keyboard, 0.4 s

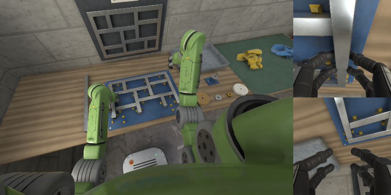R 189 483 525, 1 89 45, -100 0 2, 35, tips 18 -25 146, 18 26 146, -18 25 146, -18 -25 146. L -231 632 355, -10 92 39, -97 0 -24, 19, tips 18 17 146, 18 -18 146, -18 -17 146, -18 18 146. Base. Camera 663, 0 86 51, 100 0 0

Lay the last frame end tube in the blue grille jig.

R> x1 L> f6 x15
